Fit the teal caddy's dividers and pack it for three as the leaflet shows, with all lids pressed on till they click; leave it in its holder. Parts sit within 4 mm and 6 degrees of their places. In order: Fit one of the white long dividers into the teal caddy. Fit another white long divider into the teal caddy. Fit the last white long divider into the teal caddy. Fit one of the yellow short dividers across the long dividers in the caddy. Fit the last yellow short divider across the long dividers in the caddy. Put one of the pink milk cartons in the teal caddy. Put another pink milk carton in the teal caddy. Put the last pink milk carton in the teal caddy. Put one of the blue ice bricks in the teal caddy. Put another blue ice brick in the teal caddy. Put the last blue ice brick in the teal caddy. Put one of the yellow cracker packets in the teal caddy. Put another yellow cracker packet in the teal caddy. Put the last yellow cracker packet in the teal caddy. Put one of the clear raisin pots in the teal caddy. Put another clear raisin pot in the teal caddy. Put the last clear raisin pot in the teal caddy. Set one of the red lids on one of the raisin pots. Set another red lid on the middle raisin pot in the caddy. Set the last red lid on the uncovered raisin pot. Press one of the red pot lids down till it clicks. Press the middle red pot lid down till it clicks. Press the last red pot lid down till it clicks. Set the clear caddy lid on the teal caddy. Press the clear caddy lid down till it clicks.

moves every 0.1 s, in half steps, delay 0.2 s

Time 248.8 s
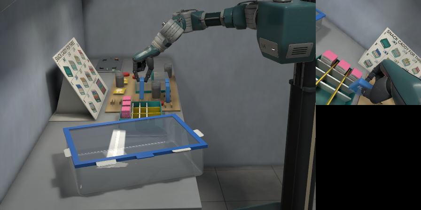C520 R481621667491600500400491498006t515531624i516559625m507545563r490542556l478542551e529579750

R496508492
hold
hold
R501500498
hold
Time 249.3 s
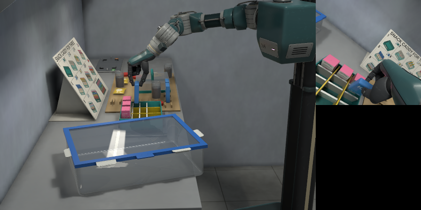C520 R478624663490600500401490498006t515531624i516559625m507545563r490542556l478542551e527581745

hold
R497502498502500494500
R491508498504502488500
R494518498
R501526498e501508498
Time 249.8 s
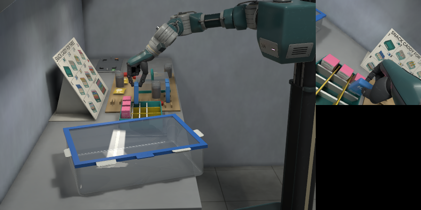C520 R477625663493600500400493498006t515531624i516559625m507545563r490542556l478542551e527581745

R508538499500500507500e505514506
R513546500499500512500e507520508
R513546500498500509500
R508538499499500504500
R504526498500500503500
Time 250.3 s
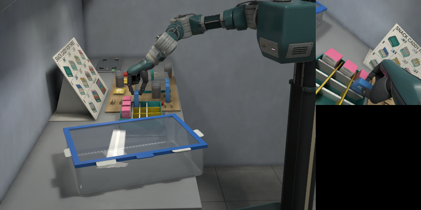C520 R478634663491600501400491498006t515531624i516559625m507545563r490542556l478542551e527583744

R504516498500500503500t502513496r499501499
R504506498
hold
hold
Rt501509498i501491498
